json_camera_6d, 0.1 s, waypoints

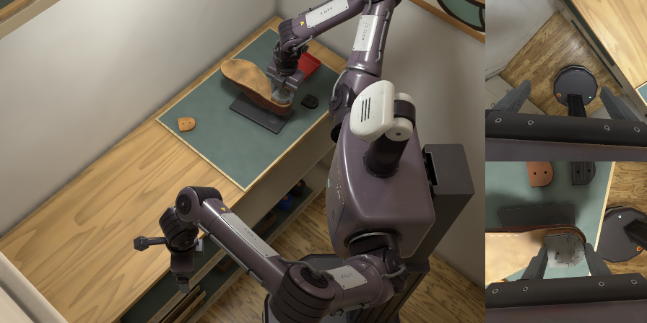R 131 -219 1910, -2 53 85, 83 48 -28, 56. L -133 243 1386, -1 53 85, -2 -85 52, 110. Base. Camera 1669, 1 -52 -85
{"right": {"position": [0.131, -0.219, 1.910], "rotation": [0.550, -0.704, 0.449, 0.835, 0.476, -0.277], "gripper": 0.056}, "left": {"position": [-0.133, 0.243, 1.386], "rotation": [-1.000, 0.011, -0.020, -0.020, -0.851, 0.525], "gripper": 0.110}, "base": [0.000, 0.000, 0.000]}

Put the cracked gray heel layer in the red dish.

{"right": {"position": [0.131, -0.232, 1.888], "rotation": [0.556, -0.705, 0.441, 0.831, 0.477, -0.286], "gripper": 0.045}, "left": {"position": [-0.133, 0.242, 1.386], "rotation": [-1.000, 0.011, -0.021, -0.020, -0.852, 0.524], "gripper": 0.110}, "base": [0.000, 0.000, 0.000]}
